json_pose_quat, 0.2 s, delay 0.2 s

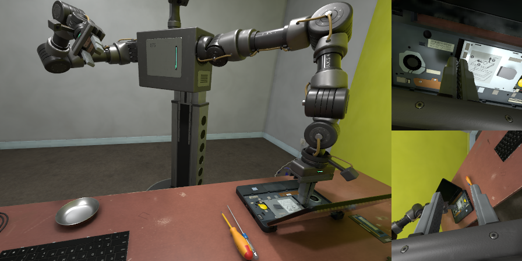R 499 53 416, 33 82 -47, 30 -56 -77, 40. L 276 667 40, 1 0 -100, 70 -71 0, 3. Camera 835 606 389, -82 -48 -32, -52 85 5
{"right": {"position": [0.499, 0.053, 0.416], "rotation": [0.467, -0.854, -0.056, -0.221], "gripper": 0.040}, "left": {"position": [0.276, 0.667, 0.040], "rotation": [0.000, 0.925, 0.379, 0.004], "gripper": 0.003}}

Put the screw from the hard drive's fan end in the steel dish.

{"left": {"position": [0.275, 0.668, 0.040], "gripper": 0.000}}
